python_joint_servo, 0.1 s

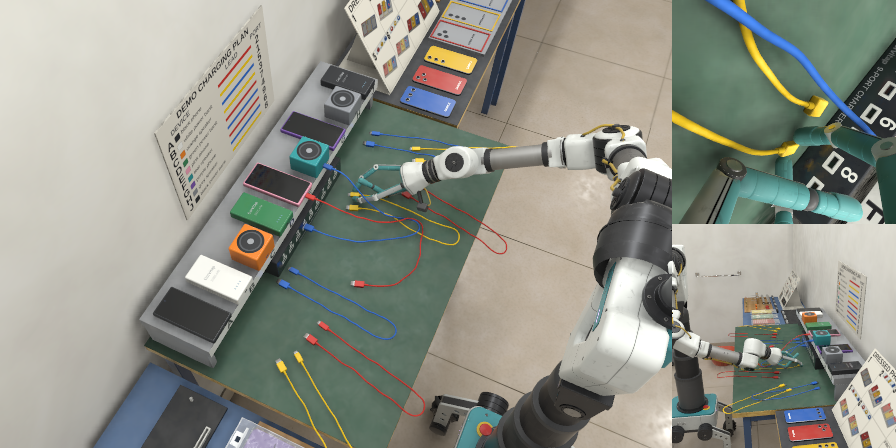R joints 6 58 -32 83 -73 12 125, 625 -352 4, 78 31 -54, 50 21 84, 44, tips 0 53 154, 14 8 200, -14 8 200. Torso joints 433. Base. Camera 223 572 1385, 25 -49 -83, -90 -44 -1
arm.servo_j([0.108, 1.010, -0.564, 1.442, -1.272, 0.206, 2.183])
arm.gripper.move(0.044)
arm.move_thumb(0.000, 0.053, 0.154)
arm.move_index(0.014, 0.008, 0.200)
arm.move_middle(-0.014, 0.008, 0.200)
torso.move(0.433)
base.move(0.000, 0.000, 0.000)

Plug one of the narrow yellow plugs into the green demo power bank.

arm.gripper.move(0.026)
arm.move_index(0.008, 0.004, 0.199)
arm.move_middle(-0.008, 0.005, 0.199)
